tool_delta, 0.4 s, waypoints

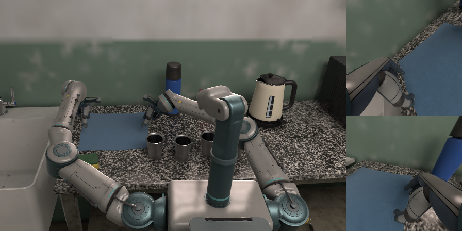R -106 751 1218, -52 85 0, 3 2 100, 35, tips 15 10 122, 15 85 123, 7 36 87, -9 32 78, -18 33 70. L -356 744 1190, 0 100 -2, 11 -2 -99, 35, tips 15 -10 122, 15 -85 123, 7 -36 87, -8 -31 78, -18 -32 70. Camera 804, 2 51 86, 100 -3 0

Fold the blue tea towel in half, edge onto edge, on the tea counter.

R482517533499500500501t500500500i500500501m500500500r500500500l500500500 L500482537501500500501t500500500i500500501m500500500l501500500
